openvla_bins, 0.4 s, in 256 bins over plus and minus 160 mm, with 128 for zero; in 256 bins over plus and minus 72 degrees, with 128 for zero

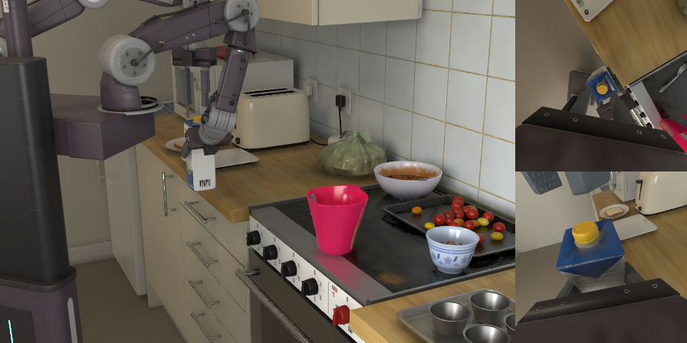R -165 -56 1879, -30 29 91, 93 -13 34, 67. L -165 -191 1824, 1 96 29, 92 10 -37, 42. Camera 636, -2 -95 -30

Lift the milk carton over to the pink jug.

128 128 128 128 128 128 132 130 133 129 128 128 128 97
